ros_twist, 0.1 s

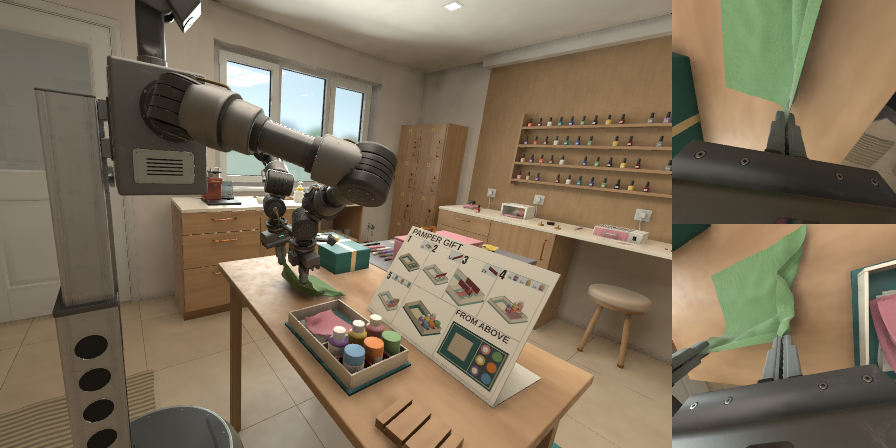R 411 -183 85, 21 30 -93, 2 -95 -31, 2. L 417 -20 85, 21 6 -98, -98 2 -21, 2. Base. Camera -50 -936 466, 59 78 -22, 80 -59 8

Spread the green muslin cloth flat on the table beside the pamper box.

right_twist: {linear: {x: -0.068, y: 0.003, z: -0.064}, angular: {x: 0.02, y: -0.06, z: 0.10}}
right_gripper: {position: 0.000}
left_twist: {linear: {x: -0.069, y: 0.002, z: -0.065}, angular: {x: 0.00, y: 0.00, z: 0.00}}
left_gripper: {position: 0.001}
cmd_vel: {linear: {x: 0.000, y: 0.000}, angular: {z: 0.00}}
